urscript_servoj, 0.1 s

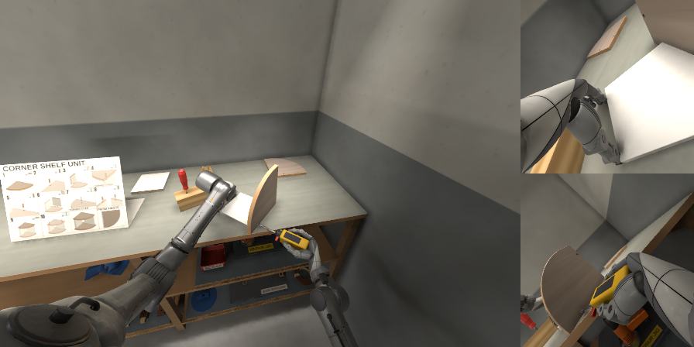R joints 8 5 -33 96 51 -6 40, 602 81 14, 23 97 -1, 96 -22 16, 35, tips 14 22 133, 24 73 135, 7 74 135, -12 71 131. L joints 25 28 -5 95 18 -78 6, 700 404 19, 6 15 -99, -100 8 -5, 101, tips 9 8 133, 24 -105 137, 6 -113 135, -11 -113 131. Torso joints 711. Base. Head 20 33. Camera 138 32 610, 79 29 -55, 34 -94 0
servoj([0.1325, 0.0838, -0.5760, 1.6827, 0.8882, -0.1083, 0.7005]) # right
rq_move(168) # right
set_thumb([0.014, 0.022, 0.133]) # right
set_index([0.024, 0.073, 0.135]) # right
set_middle([0.007, 0.074, 0.135]) # right
set_ring([-0.012, 0.071, 0.131]) # right
servoj([0.4338, 0.4810, -0.0805, 1.6633, 0.3168, -1.3545, 0.1004]) # left
rq_move(7) # left
set_thumb([0.009, 0.008, 0.133]) # left
set_index([0.024, -0.105, 0.137]) # left
set_middle([0.006, -0.113, 0.135]) # left
set_ring([-0.011, -0.113, 0.131]) # left
set_torso([0.711])
set_base([0.000, 0.000, 0.0000])
set_head([0.3500, 0.5733])

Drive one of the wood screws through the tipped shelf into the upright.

servoj([0.1233, 0.0342, -0.5524, 1.6716, 0.8563, -0.1395, 0.6966]) # right
rq_move(204) # right
set_thumb([0.020, 0.070, 0.112]) # right
set_index([0.022, 0.046, 0.124]) # right
set_middle([0.006, 0.058, 0.129]) # right
set_ring([-0.012, 0.064, 0.129]) # right
servoj([0.4356, 0.4677, -0.0891, 1.6671, 0.3013, -1.3654, 0.1228]) # left
rq_move(44) # left
set_thumb([0.009, 0.005, 0.134]) # left
set_index([0.028, -0.099, 0.138]) # left
set_middle([0.007, -0.113, 0.135]) # left
